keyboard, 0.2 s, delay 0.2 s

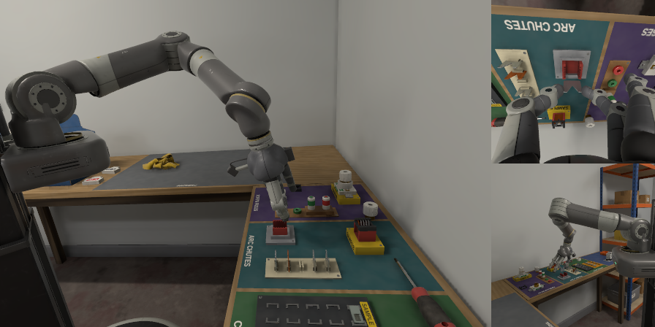R 71 324 626, 25 97 5, 11 -8 99, 31, tips 0 -29 176, 30 98 175, 0 25 178, -30 98 175. Base. Camera 414, -3 30 95, 100 8 0

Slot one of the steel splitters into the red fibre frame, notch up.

> f2 x15 index 0 -2 1 ring 0 -2 1
